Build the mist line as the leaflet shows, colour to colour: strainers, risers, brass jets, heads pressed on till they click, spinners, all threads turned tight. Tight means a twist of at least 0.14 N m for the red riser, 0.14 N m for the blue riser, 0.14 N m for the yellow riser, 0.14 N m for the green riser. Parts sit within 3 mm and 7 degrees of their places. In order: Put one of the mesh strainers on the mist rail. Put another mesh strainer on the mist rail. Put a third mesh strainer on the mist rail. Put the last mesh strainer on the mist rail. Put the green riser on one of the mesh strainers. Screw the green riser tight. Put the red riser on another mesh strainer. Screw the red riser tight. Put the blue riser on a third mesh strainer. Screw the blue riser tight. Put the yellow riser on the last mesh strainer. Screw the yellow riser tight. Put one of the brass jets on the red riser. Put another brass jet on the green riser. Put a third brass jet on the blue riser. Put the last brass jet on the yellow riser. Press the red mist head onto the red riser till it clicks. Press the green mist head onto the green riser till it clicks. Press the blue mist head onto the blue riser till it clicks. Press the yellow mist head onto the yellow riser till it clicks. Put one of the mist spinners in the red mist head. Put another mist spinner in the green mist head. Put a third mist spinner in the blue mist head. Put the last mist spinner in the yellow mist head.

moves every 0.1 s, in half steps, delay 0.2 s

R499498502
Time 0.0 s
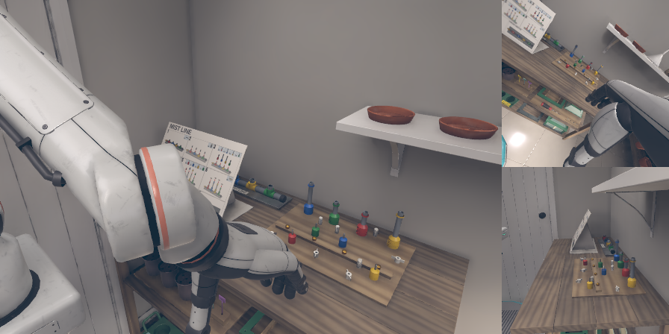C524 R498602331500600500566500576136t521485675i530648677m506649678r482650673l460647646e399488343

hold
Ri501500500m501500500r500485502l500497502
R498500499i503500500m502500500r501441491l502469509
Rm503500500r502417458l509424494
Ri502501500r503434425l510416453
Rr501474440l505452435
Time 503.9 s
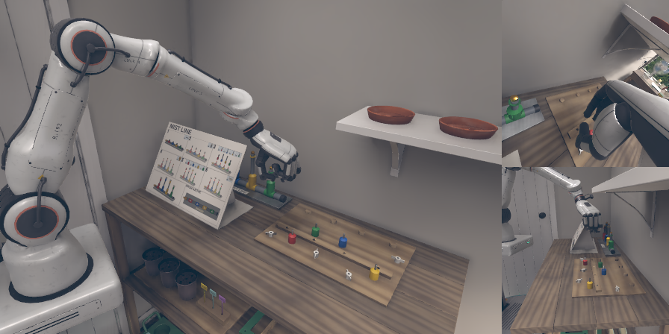C524 R526622475501600503600500491004t525548654i525585657m509561605r486557594l469556585e418515412

hold
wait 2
Rt500499502i499502503m500501501
Rt500490511i498515514m499502513
Rt499470522i501537522m498520549
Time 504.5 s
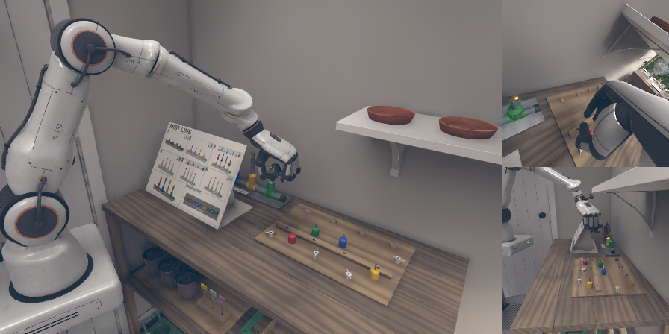C524 R526622475500600502600500491004t525548655i525586658m509561605r486557594l469556585e418515412

Rt501451519i507552515m499560566
Rt498454509i505541504m499579551
Rt497468499i507522498m502555519
Rm502529502
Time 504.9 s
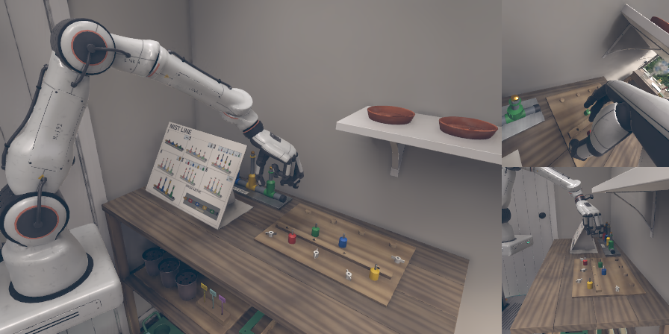C524 R526622475500600502600500491091t525507678i528635679m507603670r486557594l469556585e418515412

Rm502512499
hold
hold
hold
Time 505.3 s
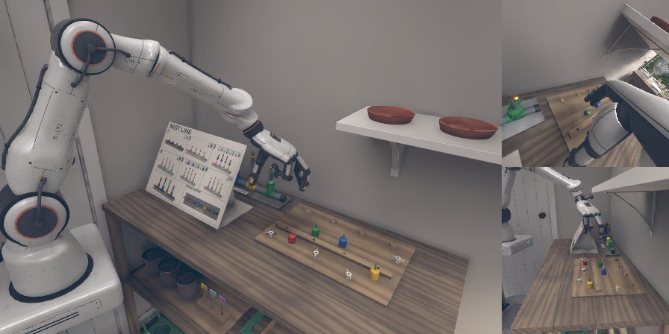C524 R526622475500600502600500491136t521485675i533646678m509648678r486557594l469556585e418515412

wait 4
R499494496500502500500t500510501i500497500m500495500
R501490494t500515501i500491500m500489500
R503490488500502500500t500516501i501491499m500487500
R504496482t500513500m500487500
R504500480500504500500t500514500i500493499m500487500
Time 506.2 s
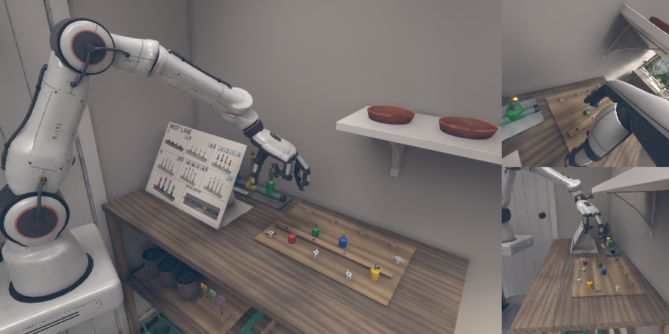C524 R526621475501600502599500490120t522497676i533637680m509640677r486557594l469556585e418515412

R507502479t500514500i500489500m500487500
R507504475500504500500t500513500i500487500m500488500
R508506473500506500500t500511500i500487500m500488500
R508508473498506500500t500509500i500487500m500488500
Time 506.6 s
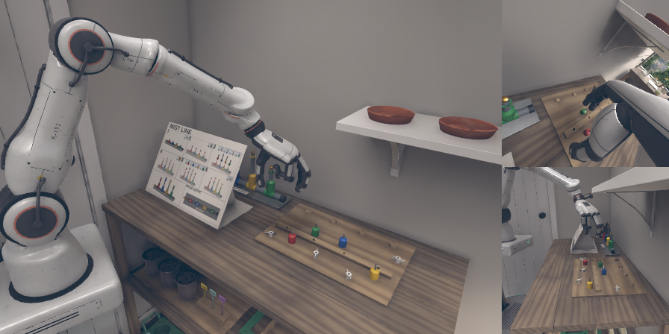C524 R528622471500600502599500487088t522515676i534626678m509623678r486557594l469556585e418514411

R508510471498504500500t500508500i500488500m500488500
R508510471498504500500t500508500i500488500m500488500
R508508471500506500500t500508500i500488500m500489500
R508510473500506500500t500509500i500488500m500490500
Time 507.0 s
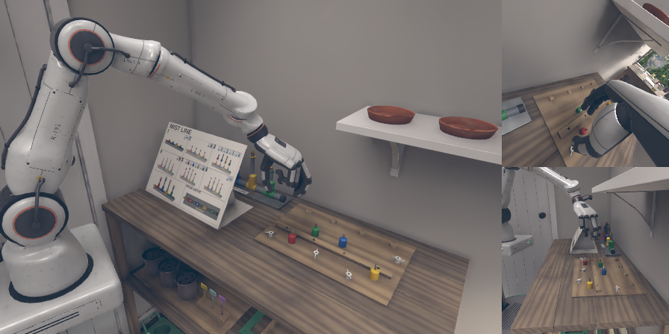C524 R529624465500600502599500484063t522525677i534611678m509609678r486557594l469556585e419515410

R508510473498504500500t500508500i500495500m500496500
R508510473498504500500t500502500i500496500m500497500
R508510473500506500500t500498500i500501500m500500501
R506512473t500502500i500498500m500498500r500500498l501500499
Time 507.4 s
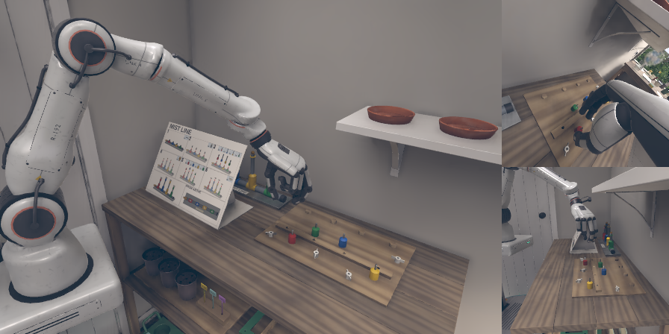C524 R532626459500600501598500480039t522536677i534597678m509597678r486557594l469556585e420515409

R508514473498504500500t500502500r501500500l501500500
R508514473498506500500i500499500
R507512475t500505499i500497500m500497499r500501497l500500497
R505514475500504500500t500501500i500499500m500500501r499500500l500500501
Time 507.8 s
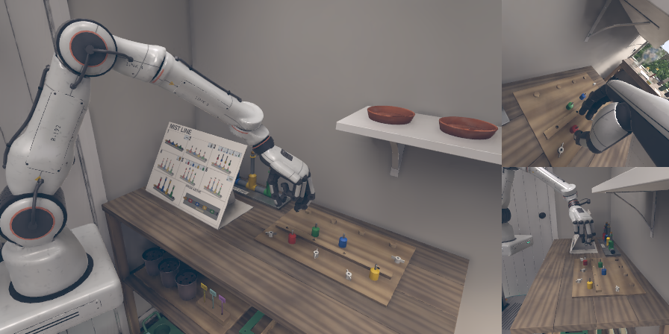C524 R533629454500600501597500477037t522537677i534595678m509595678r486557593l470556584e422515409

R507514477500506500500m500501500l500500501
R507516479i500501500r500500502
R504514480498502500500
R501514486498502500500
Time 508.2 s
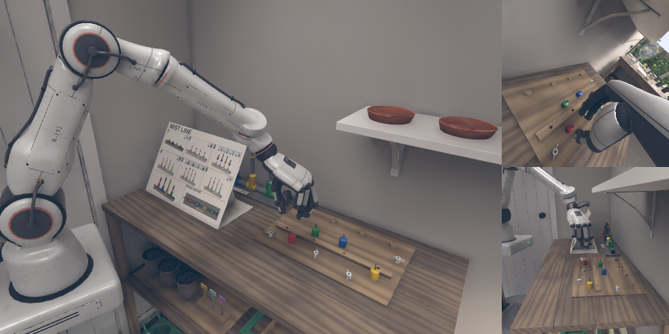C524 R536633448500600501596501473034t522539676i534594678m509595678r486557594l470556585e424516408

R502514492
R501516496
R498512498
R498510498
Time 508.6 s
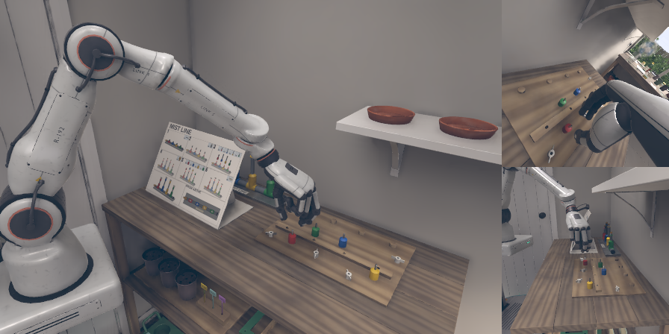C524 R536636446499600500596500472035t522539677i534594678m509595677r486557594l470556585e426517408

R498506498
hold
hold
hold
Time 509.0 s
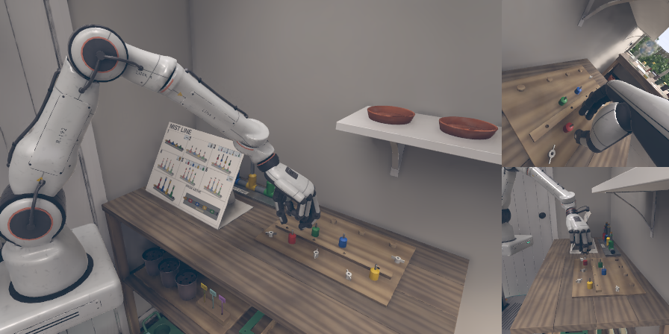C524 R536639445500600500596500472035t522539677i534594678m509595677r486557594l470556585e427518409

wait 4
R501522504
R502546511500502500500
R501558513
R502552511500500498500
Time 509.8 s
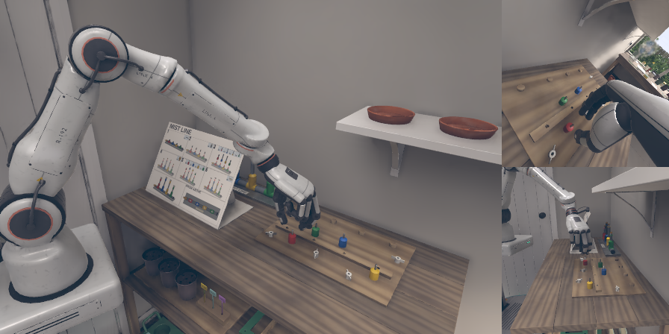C524 R537642446499600500596500472035t522539677i534594678m509595677r486557594l470556585e429520411

R501540506
R500526502
R498512500
R498502500
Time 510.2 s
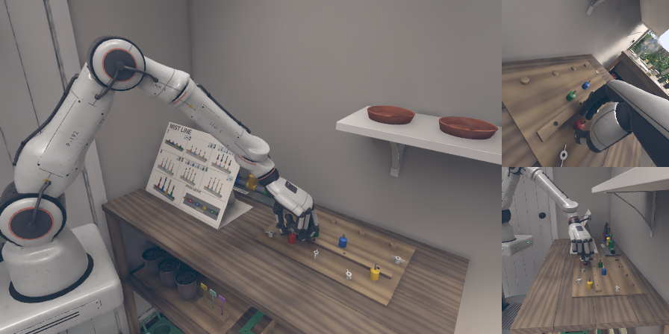C524 R537652448500600500596500471035t522539677i534594678m509595677r486557594l470556585e433523414

hold
hold
Rt500503500i500498500m500498500
Rt500505500i500495500m500496500
Rm500496500
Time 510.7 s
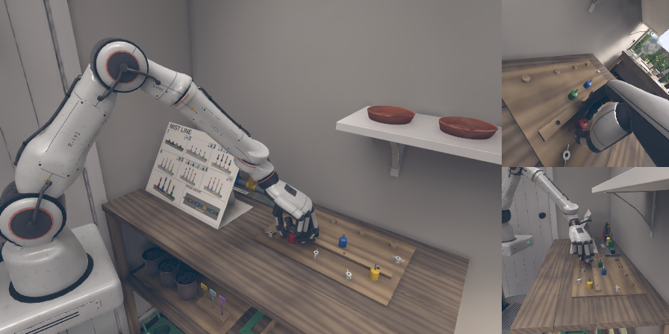C524 R537654449500600500596500471034t522539677i534594678m509594677r486557594l470556585e434523414

Rt500504500i500495500m500496500
Rt500504500i500495500m500496500
Rt500504500i500495500m500496500
Rt499504500i500495500m500496500
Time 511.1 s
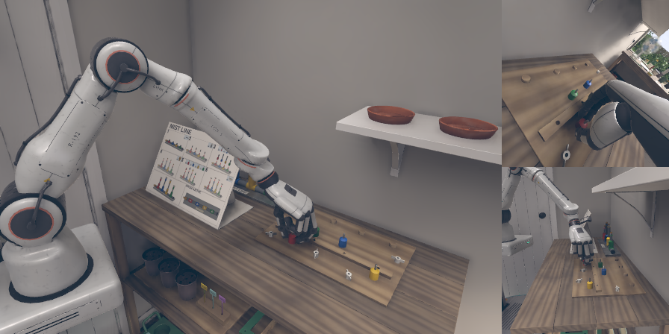C524 R537654449500600500596500471022t522545677i534587678m509589678r486557594l470556585e434523414

Rt499504500i500495500m500496500
Rt500499500i499500500m500499500
Rt501507498i499497499m500498499r500500499l501500499
Rt502515495i499494497m500495497r500500496l501500496
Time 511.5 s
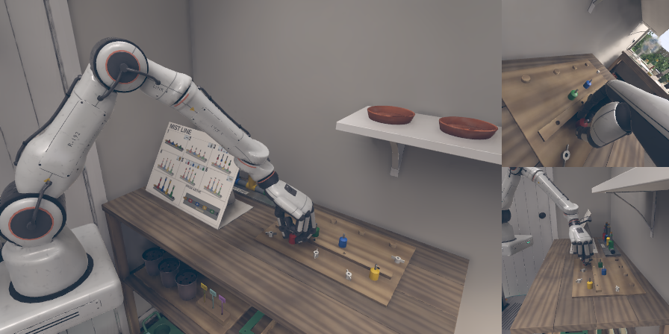C524 R537654449500600500596500471017t521547677i534583679m509586678r486557594l470556585e434523414

Rt502520494i499491497m499492497
R498496498r500500496l501501496
R498476498t502517495i498491497r500500496l501501496
R498450502i498490497r500500496
